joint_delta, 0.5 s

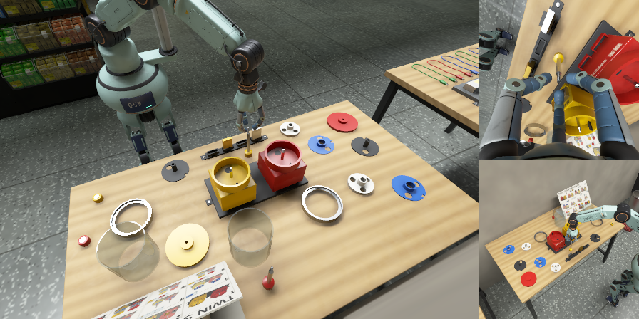R joints -34 51 63 -4 60 36, 526 361 161, 0 1 -100, 100 0 0, 28, tips 0 -22 147, 19 11 147, -19 11 147. Torso joints 291. Base. Camera 1110 97 718, -61 23 -76, 39 92 -3

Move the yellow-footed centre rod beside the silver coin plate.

R503552504498444501499i500500500m500500500 B500500500
